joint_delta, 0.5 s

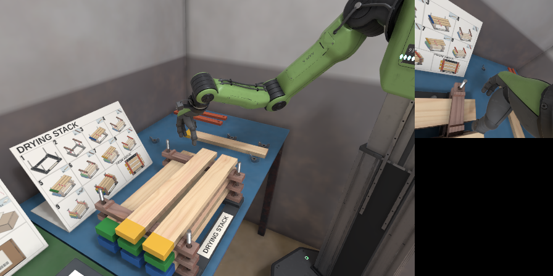R joints 15 33 93 -108 80, 461 -446 175, -4 9 -100, 2 -100 -9, 67, tips 15 6 124, 24 88 126, 7 88 125, -10 40 65. Torso joints 838. Base. Camera 798 238 609, -45 -74 -50, -86 51 3

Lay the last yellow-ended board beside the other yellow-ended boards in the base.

R499500500500500499t500499500i500501500m500500500r500500500 B511499365
